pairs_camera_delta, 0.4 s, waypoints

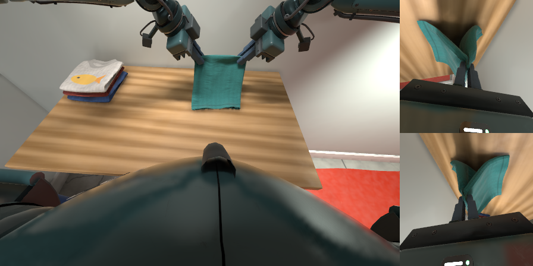R 129 -229 454, -45 16 88, -6 98 -21, 7. L 0 -231 458, 49 22 84, 7 -97 21, 7. Base. Head 5 56. Camera 1172, 0 -56 -83

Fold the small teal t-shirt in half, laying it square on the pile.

R: position x=+3 y=-44 z=-15 rotation rx=+6.4 ry=+0.2 rz=+0.3 grip=-1 | L: position x=+3 y=-44 z=-15 rotation rx=+6.5 ry=+0.3 rz=-0.3 grip=-2 | base forward=+0 left=+0 turn_left=+0.0 | head pan=+0.0 tilt=-0.1
